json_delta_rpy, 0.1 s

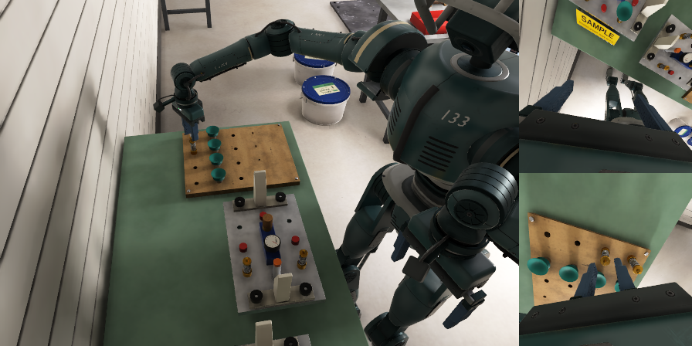R 462 -544 84, 0 0 -100, 27 -96 0, 32. L 315 259 353, 0 0 -100, 0 -100 0, 110. Base. Camera 675 425 902, -30 -63 -72, -91 41 2

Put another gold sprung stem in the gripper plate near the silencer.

{"right": {"position": {"x": 0.0, "y": 0.0, "z": -10.9}, "rotation": {"roll": 0.0, "pitch": 0.0, "yaw": -0.5}}}
